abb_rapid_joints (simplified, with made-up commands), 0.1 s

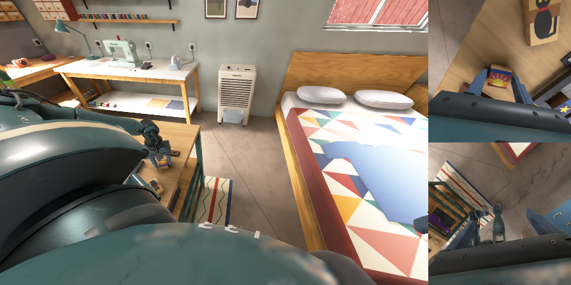R joints 114 57 -93 122 -70 97 -114, 356 -216 319, 0 0 -100, 0 -100 0, 110. L joints 82 99 -118 107 -100 55 -114, 263 510 20, 0 -1 -100, -82 57 -1, 54. Torso joints 413. Base. Head 39 44. Camera 93 52 565, 56 46 -69, 64 -77 0
T_ROB_R: MoveAbsJ [113.9,57.4,-93.1,122.5,-69.9,97.4,-114.0], v10, fine, tool0;
T_ROB_R: g_MoveTo 110.0;
T_ROB_L: MoveAbsJ [82.2,98.9,-118.5,106.7,-99.9,54.9,-114.4], v10, fine, tool0;
T_ROB_L: g_MoveTo 53.6;
Set_torso [412.7];
Set_base [0.0,0.0,0.0];
Set_head [39.5,43.9];

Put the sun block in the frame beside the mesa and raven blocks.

T_ROB_L: g_MoveTo 29.6;
Set_base [0.0,0.1,0.0];
